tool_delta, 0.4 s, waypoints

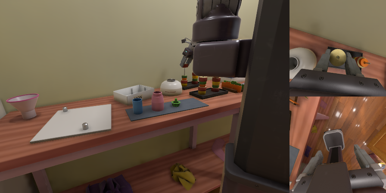R 623 33 552, 0 100 0, 87 0 -49, 94. L 280 109 1017, -26 83 48, 87 -1 49, 44. Base. Camera 1141, -2 31 95, 100 5 0

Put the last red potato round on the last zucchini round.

R499501500 L478500531500500500490 B500500500
